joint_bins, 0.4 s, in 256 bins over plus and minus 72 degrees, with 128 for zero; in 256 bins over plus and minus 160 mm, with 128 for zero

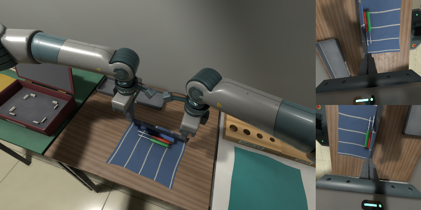R joints 102 38 -104 108 -84 80 -21, 579 -181 100, 0 0 -100, 100 -1 0, 2. L joints 94 21 -95 100 -87 86 -11, 583 34 89, 0 0 -100, -100 1 0, 2. Torso joints 613. Base. Camera 265 -151 639, 60 15 -79, 33 -94 7

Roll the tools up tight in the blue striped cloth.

121 129 122 137 117 120 137 9 122 129 122 137 120 122 136 8 130 128 128 128
